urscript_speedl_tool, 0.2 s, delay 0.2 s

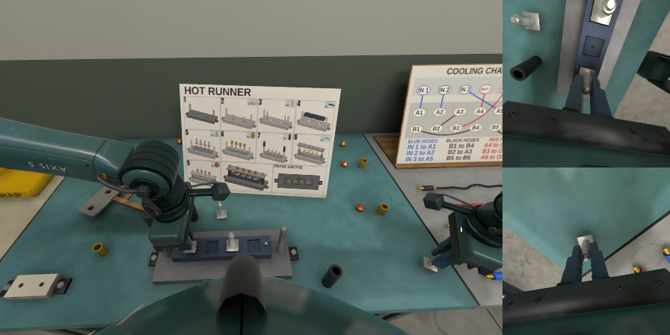R 409 463 182, 0 100 0, 48 0 88, 14. L -133 413 199, 0 100 0, 4 0 -100, 13. Base. Camera 508, 0 71 70, 100 0 0

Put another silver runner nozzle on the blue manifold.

speedl(in_tool([0.000, 0.000, 0.000, 0.00, 0.00, 0.00]), a=5) # right
rq_move(255) # right
speedl(in_tool([0.000, 0.000, 0.000, 0.00, 0.00, 0.00]), a=5) # left
rq_move(190) # left
set_base([0.000, 0.000, 0.00])
